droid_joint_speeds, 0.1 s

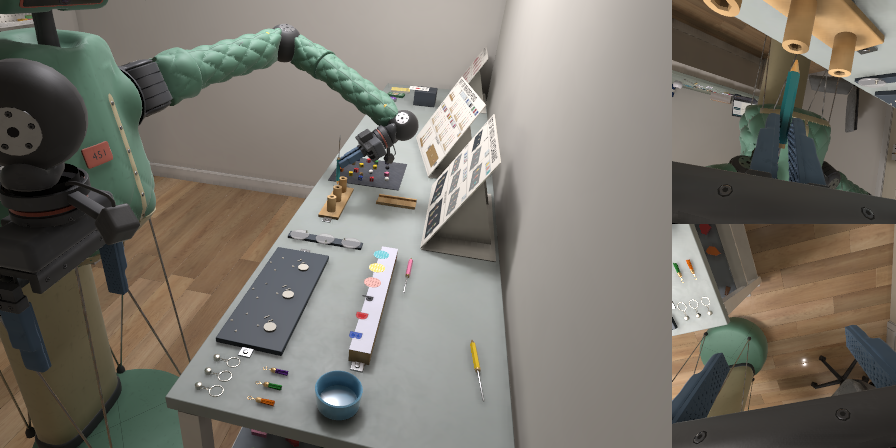R joints 19 109 -6 124 112 -91 30, 507 -537 1193, 0 0 -100, 0 -100 0, 110. L joints 112 68 -129 101 -35 105 56, 570 449 995, -76 -42 -50, 49 -87 0, 10. Torso joints 655. Base. Camera 835 -858 1526, -18 86 -48, 97 23 4

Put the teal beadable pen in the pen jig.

[0.01, 0.00, -0.01, 0.00, 0.00, 0.00, 0.00, 0.00, -0.01, 0.01, 0.00, 0.00, -0.01, 0.00, -0.01, 0.95, 0.000, -0.001, 0.000, 0.01]
